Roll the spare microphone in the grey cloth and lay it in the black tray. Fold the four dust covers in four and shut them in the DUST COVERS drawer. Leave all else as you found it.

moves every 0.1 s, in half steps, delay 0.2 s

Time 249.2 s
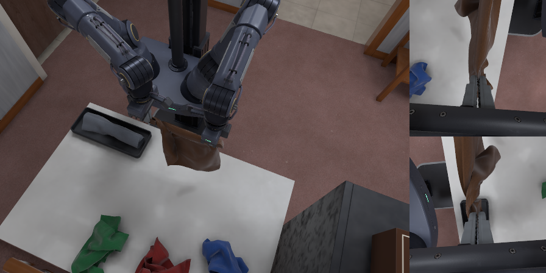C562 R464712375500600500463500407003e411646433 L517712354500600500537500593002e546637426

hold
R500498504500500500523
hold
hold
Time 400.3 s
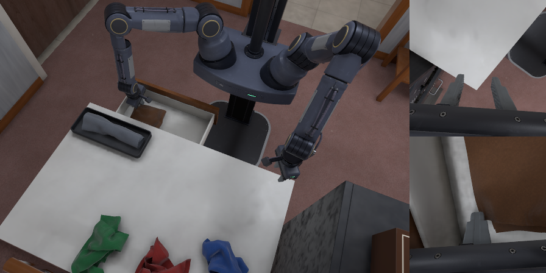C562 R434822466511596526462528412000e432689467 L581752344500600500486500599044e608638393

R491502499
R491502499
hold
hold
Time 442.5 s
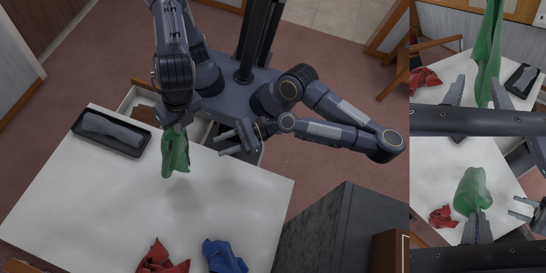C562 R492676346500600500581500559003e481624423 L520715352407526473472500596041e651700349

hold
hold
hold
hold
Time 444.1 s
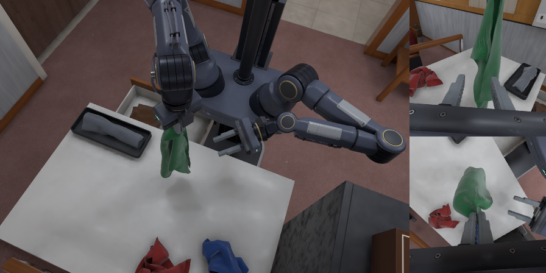C562 R492676346500600500581500559003e481624423 L520715352407526473472500596041e651700349

L496524500500510504500
L492548497498522507497
L491560495499526509500
L491558495500528506500
L490558495500526506500
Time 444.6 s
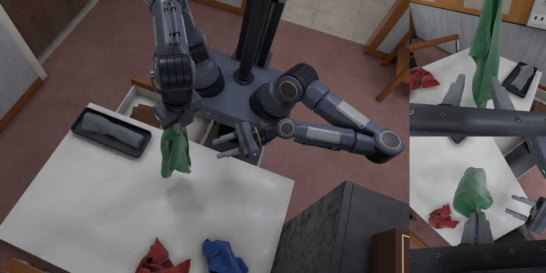C562 R492676346500600500581500559003e481624423 L519721351404523482482500598041e653706352

L491560495498526507500
L492562497499528509500
L494560496501528508496
L494560496501528508500e467504472
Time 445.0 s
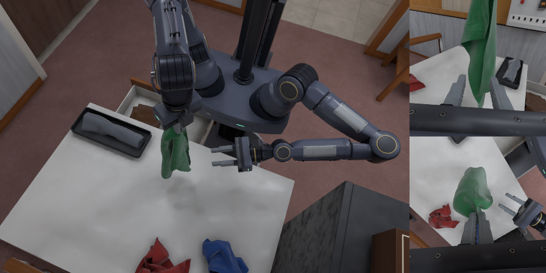C562 R492676346500600500581500559003e481624423 L518733349401517500500499600038e652709351

L494560496500526506500
L494558496500526506500
L494556496500526506500
L495536498500518504500
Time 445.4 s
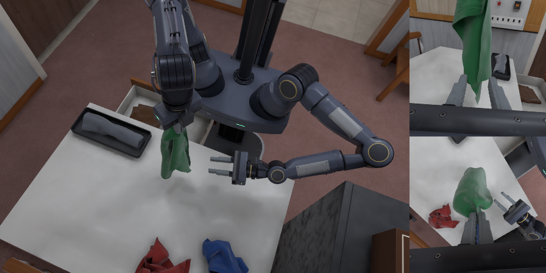C562 R492676346500600500581500559003e481623423 L516746348403511519519499598034e645711345

hold
hold
hold
hold
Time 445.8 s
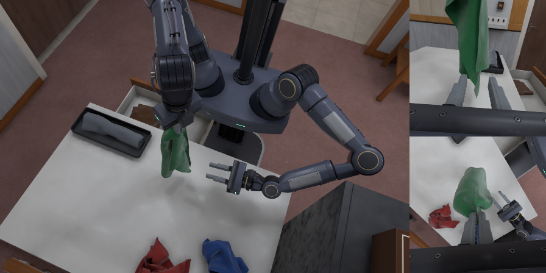C562 R492676346500600500581500559003e481623423 L516752347405509529529500596034e641713342

hold
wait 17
R499488503 L499500503
R499476503 L497502503501502502500
R499470503 L496504506
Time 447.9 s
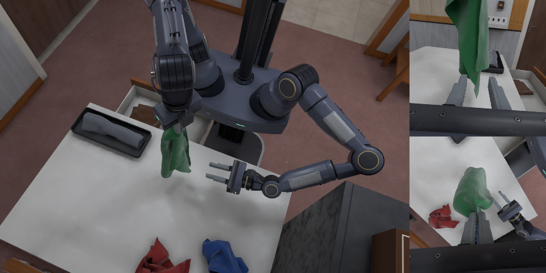C562 R492676346500600500581500559003e481623423 L516752347405509529529500596034e641713342

R501468502 L494504507501504502500
R501468504 L494504507
R500470504 L495504504499504503500
R499470503 L497504503
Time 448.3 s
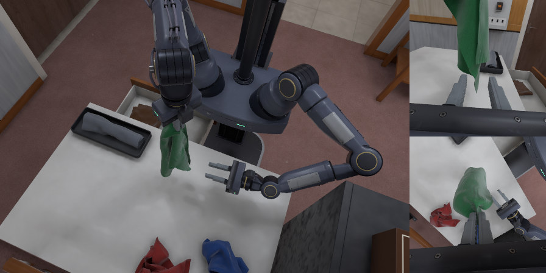C562 R492670345500600500581500559003e482623422 L515753348405507531531500595034e640714342

R499470503 L495504504501502502503
R499470503 L496504506501502502500
R500472504 L496502506501504502500
R500482504 L497500503
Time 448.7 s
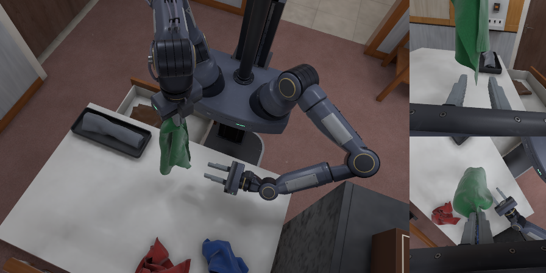C562 R492664346500600500581500559003e482624421 L514754348406506533533500594034e638716341

hold
hold
hold
hold
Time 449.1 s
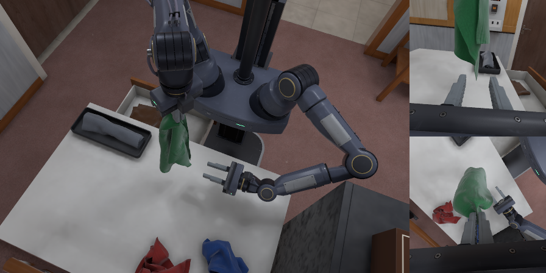C562 R492661346500600500581500559003e483624421 L514755349406505534534500594037e638717341

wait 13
L487508505499502498500
L473518508499506496500
L464522512499508496500
L465518514499508496500
L467514515498508494500
L467512515496508495500
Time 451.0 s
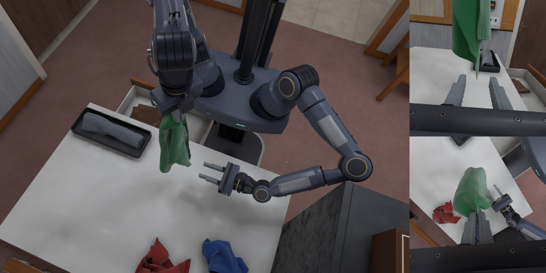C562 R492661346500600500581500559003e483624421 L508758350408507538538500593037e630718337

L467508515
L467506515
L467504515
L466504518
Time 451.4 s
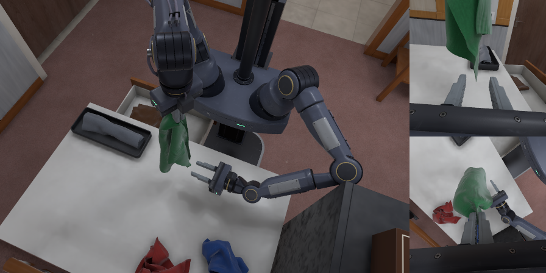C562 R492661346500600500581500559003e483624421 L502760353410510542542500591037e623719334

L466502518
L471500518
L481498512
hold
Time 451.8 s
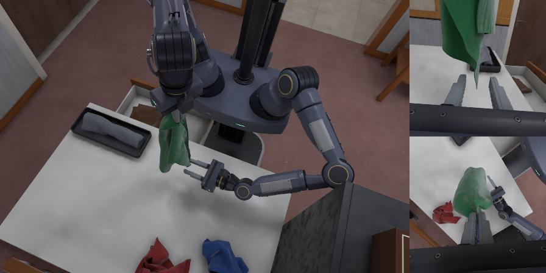C562 R492661346500600500581500559003e483624421 L495761356410510542542500591037e618723333

hold
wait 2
L501500502500500500487
hold
hold
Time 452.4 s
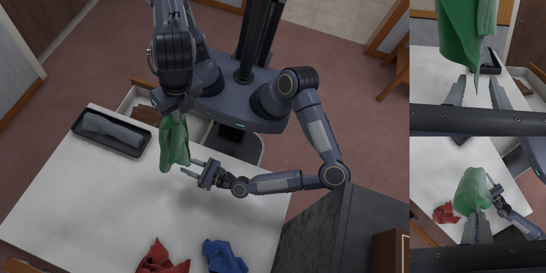C562 R492661346500600500581500559003e483624421 L493761357410510542542500591037e617723333

hold
L499498503500500500488
hold
hold
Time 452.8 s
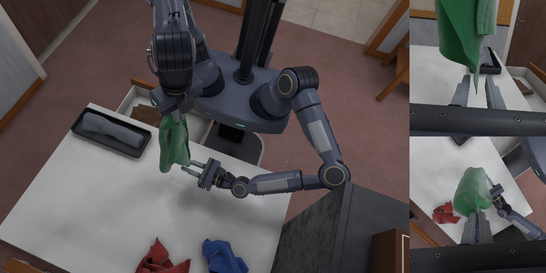C562 R492661346500600500581500559003e483624421 L493761357410510542542500591012e617723333

hold
L501500502500500500488
hold
hold
L501498502
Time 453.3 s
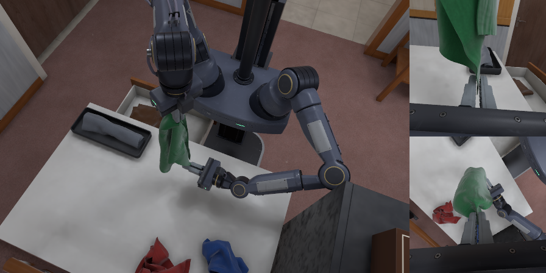C562 R492661346500600500581500559003e483624421 L493761357410510542542500591002e617723333

hold
hold
hold
R495498504512508502500 L499496503495512509500e483498494
R491500504522516502500 L500494504492522518500
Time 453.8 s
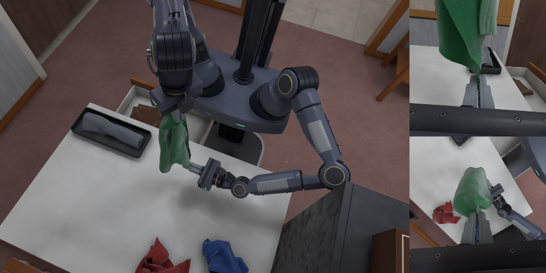C562 R492661346500600500581500559003e483624421 L493761357410510542542500591002e617723333

R490502502523516499500e533514453 L501496502492526523500
R495500504513508499500e535504473 L503494503492524523500
R500496506504502500500 L504494505493518516500
hold
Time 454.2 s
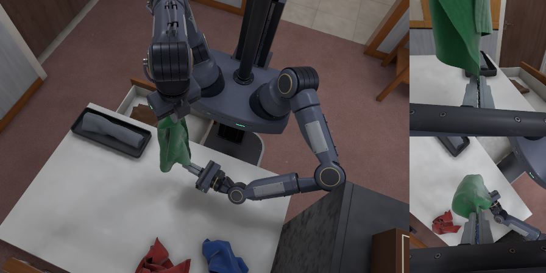C562 R490661346501599513586493551003e488626413 L493761357416502554554510584002e612725332

hold
hold
hold
hold
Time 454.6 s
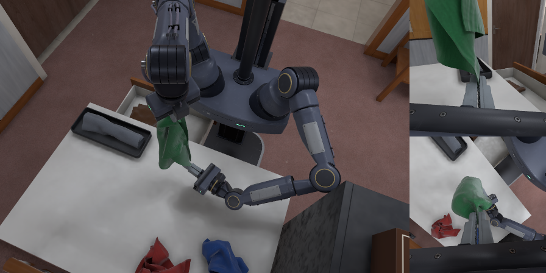C562 R490661346501599514586492551003e489626413 L494760357419499559558515580002e611726332

hold
hold
hold
hold
